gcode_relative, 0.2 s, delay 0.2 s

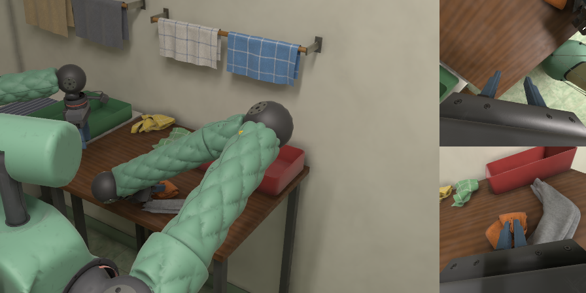R 630 163 39, 90 -13 -42, -14 -99 0, 7. L 579 421 142, 5 -7 -100, -83 -56 0, 50. Camera -357 -710 903, 73 48 -48, 56 -83 2

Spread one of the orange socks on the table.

T1 G91 G1 X0.4 Y0.4 Z0.1 A0.0 B0.0 C0.0 S5.0
T2 G91 G1 X0.0 Y0.1 Z0.0
